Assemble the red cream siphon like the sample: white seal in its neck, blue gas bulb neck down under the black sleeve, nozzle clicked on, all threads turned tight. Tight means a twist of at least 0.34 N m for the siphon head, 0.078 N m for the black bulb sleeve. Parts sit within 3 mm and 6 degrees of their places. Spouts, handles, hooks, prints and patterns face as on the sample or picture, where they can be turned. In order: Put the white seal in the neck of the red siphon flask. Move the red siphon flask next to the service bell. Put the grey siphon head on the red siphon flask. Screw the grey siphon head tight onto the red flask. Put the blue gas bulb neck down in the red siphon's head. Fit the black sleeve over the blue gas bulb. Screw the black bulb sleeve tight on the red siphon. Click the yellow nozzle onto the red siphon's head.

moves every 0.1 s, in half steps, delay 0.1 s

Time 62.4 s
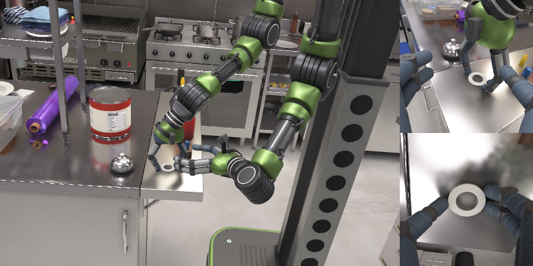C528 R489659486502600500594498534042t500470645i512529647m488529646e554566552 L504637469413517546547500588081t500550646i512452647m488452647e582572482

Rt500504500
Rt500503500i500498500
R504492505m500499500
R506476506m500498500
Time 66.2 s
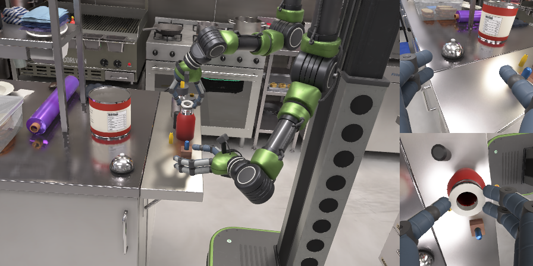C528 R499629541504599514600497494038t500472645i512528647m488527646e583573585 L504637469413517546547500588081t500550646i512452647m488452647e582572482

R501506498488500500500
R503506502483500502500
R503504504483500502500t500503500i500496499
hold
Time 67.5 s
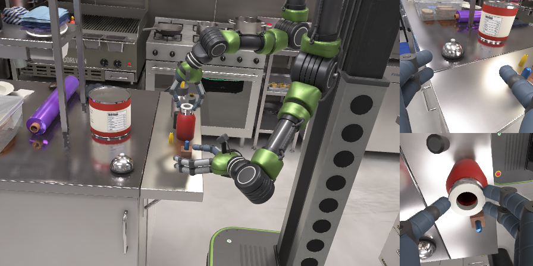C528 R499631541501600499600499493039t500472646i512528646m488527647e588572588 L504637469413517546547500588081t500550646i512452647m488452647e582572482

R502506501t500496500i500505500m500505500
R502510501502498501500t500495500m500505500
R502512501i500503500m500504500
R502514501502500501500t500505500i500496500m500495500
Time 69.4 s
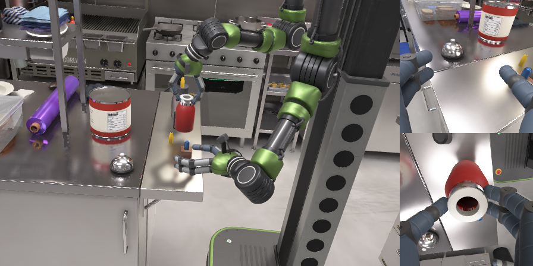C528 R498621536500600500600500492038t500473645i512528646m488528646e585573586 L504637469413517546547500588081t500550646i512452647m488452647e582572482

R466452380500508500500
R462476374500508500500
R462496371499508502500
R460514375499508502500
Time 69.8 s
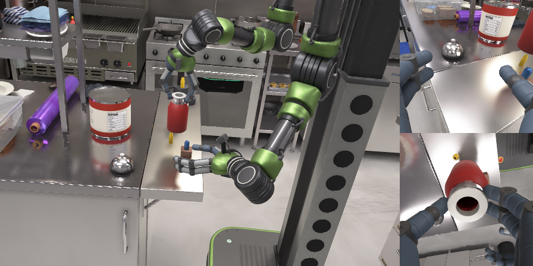C528 R492614516500600500599500488038t500473645i512528646m488528646e572573575 L504637469413517546547500588081t500550646i512452647m488452647e582572482

R462530378499508502500
R466544385500508500500
R469558391500508500500
R473562405
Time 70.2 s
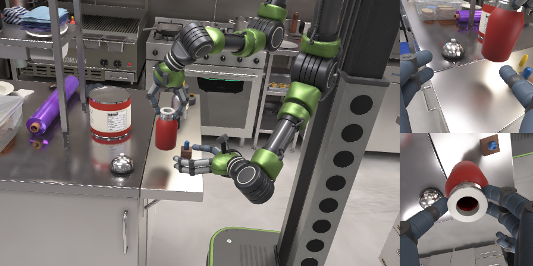C528 R485620496500600501599500483038t500473645i512528646m488528646e560569560 L504637469413517546547500588081t500550646i512452647m488452647e582572482

R477560421497506501500
R485550441
R490536460
R496526477
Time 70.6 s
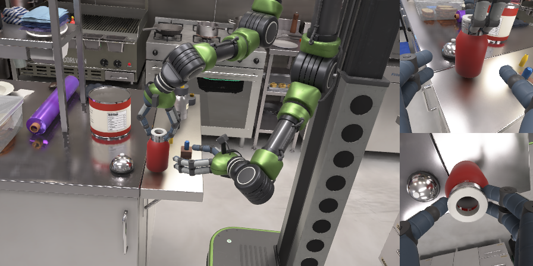C528 R481630483500600501598500480038t500473645i512528646m488528646e552563547 L504637468413517546547500588081t500550646i512452647m488452647e582572482

R499518490
R501512498
hold
hold
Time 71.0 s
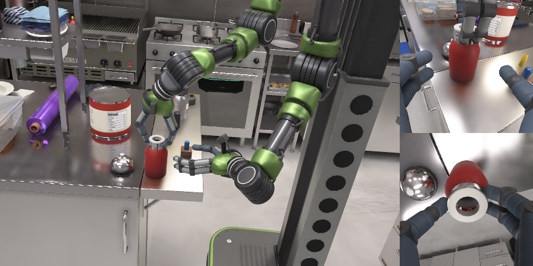C528 R480634480500600500598500480038t500472645i512527646m488528646e550561544 L504637469413517546547500588081t500550646i512452647m488452647e582572482

hold
R503502502500502500500t500508498i500494498m500492498
Rt500501500i500500501m500499500
R503502502t500499500i500502500m500502500
R503498502t500498500i500503500m500503500
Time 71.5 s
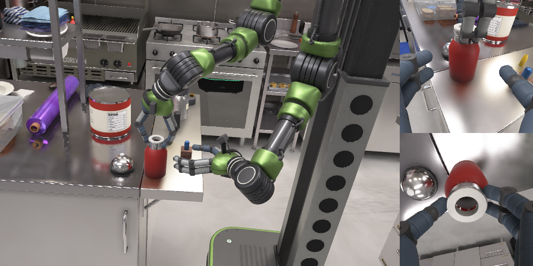C528 R480634480500600500598500479040t500471645i512528647m488528646e549561544 L504637469413517546547500588081t500550646i512452647m488452647e582572482

R503482502t500497500i500504500m500504500
R503458506t500494500i500506500m500505500
R506436526500508500500t500494500
R513426555501516498500i500504500m500504500
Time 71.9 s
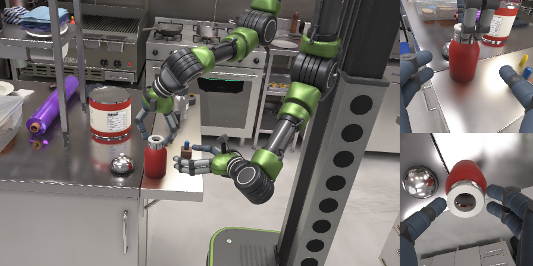C528 R480630481500600500598500479050t500466645i512533646m488533646e550561544 L504637469413517546547500588081t500550646i512452647m488452647e582572482

R525430587500528496500t500493500i500507500m500507500
R540440609498536492500
R553450623495544488500
R562458628493546484500
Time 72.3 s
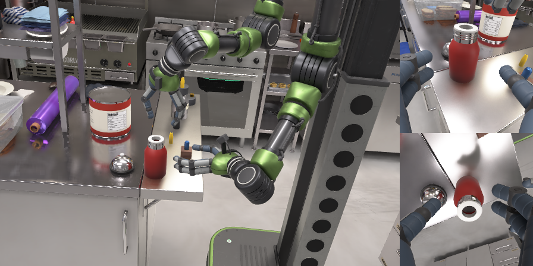C528 R484619494503600499593497464063t500459645i512539646m488539646e555566553 L504637469413517546547500588081t500550646i512452647m488452647e582572482

R567464626490550481500
R572468627486550476500
R572470627482554474500
R573472628481554473500
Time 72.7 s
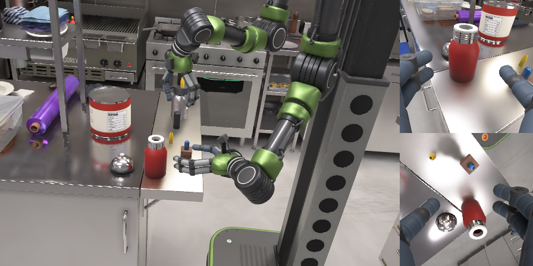C528 R495613515512599490579484440065t500458645i512540646m488540646e563571566 L504637469413517546547500588081t500550646i512452647m488452647e582572482

R572474629479556477500
R571476631478556478500
R570478633477558483500
R568478634482558488500
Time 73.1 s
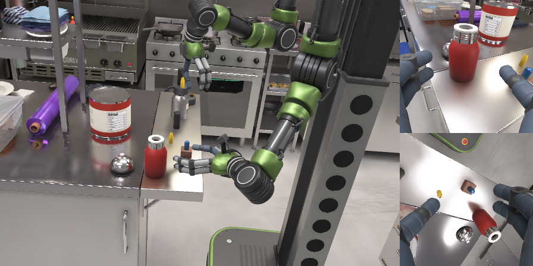C528 R507609535518594472553467422065t500458645i512540646m488540646e576573579 L504637469413517546547500588081t500550646i512452647m488452647e582572482

R561480634488560493500
R552482637495560497500
R540488639503560499500
R527492641512558500500
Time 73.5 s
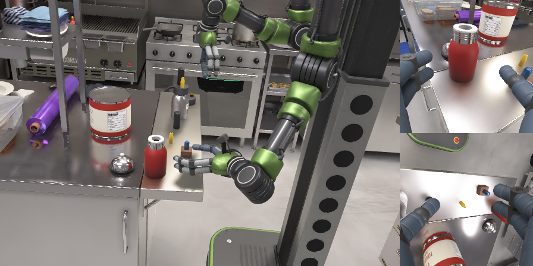C528 R517605558510591459523458412065t500458645i512540646m488540646e593572585 L504637469413517546547500588081t500550646i512452647m488452647e582572482

R509500640521558500500
R493508640528558499500
R477520636531558497500
R461534632535556494500
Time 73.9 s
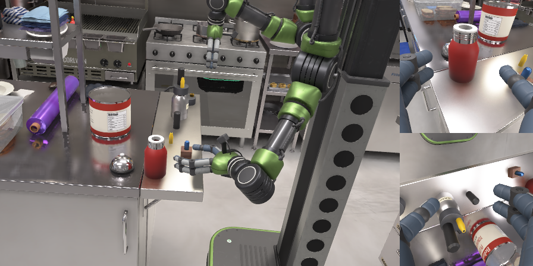C528 R518605581498595467492467406065t500458645i512540646m488540646e601570581 L504637469413517546547500588081t500550646i512452647m488452647e582572482

R448550622534554492500
R441564614534554492500
R439580601531552490500
R442594589526550489500
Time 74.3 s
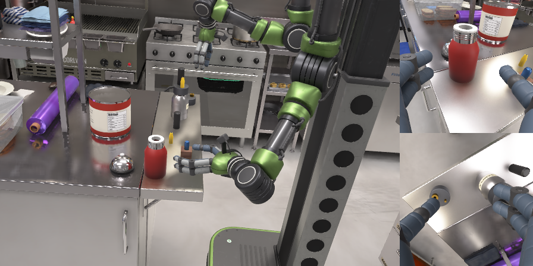C528 R510614601495599486461485409065t500458645i512540646m488540646e591572579 L504637469413517546547500588081t500550646i512452647m488452647e582572482

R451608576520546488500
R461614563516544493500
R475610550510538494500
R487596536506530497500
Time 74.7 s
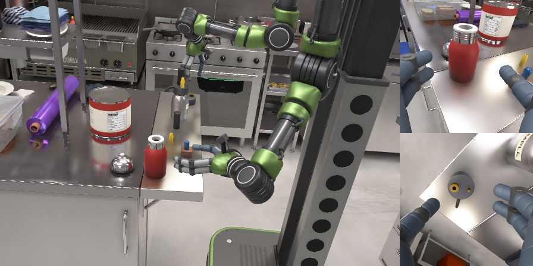C528 R502632614499600498438498422065t500458645i512540646m488540646e577573581 L504637469413517546547500588081t500550646i512452647m488452647e582572482

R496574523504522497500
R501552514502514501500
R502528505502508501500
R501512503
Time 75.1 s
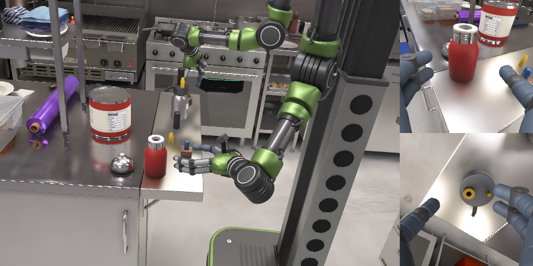C528 R501644618500600500429500430065t500458645i512540646m488540646e570573583 L504637469413517546547500588081t500550646i512452647m488452647e582572482

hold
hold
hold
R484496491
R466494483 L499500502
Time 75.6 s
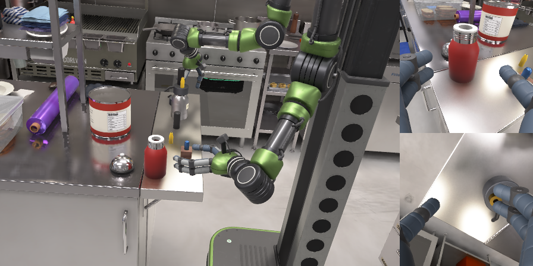C528 R500645618500600500428500431065t500458645i512540646m488540646e569573583 L504637469413517546547500588081t500550646i512452647m488452647e582572482

R444494473 L488508505
R432496469 L474518511
R439500473 L468522512
R454502479 L468520512499500497500
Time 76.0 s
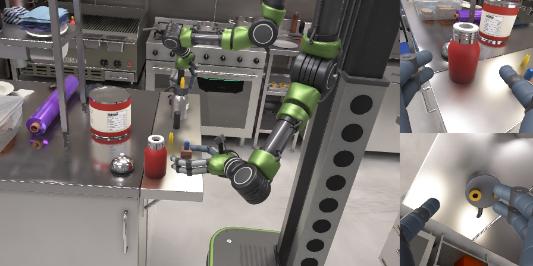C528 R491645614500600501428501431065t500458645i512540646m488540646e563572584 L501639470413517546547500588081t500550646i512452647m488452647e582572481

R475502488 L480512507
hold
R501498498 L502500501500500500500
hold
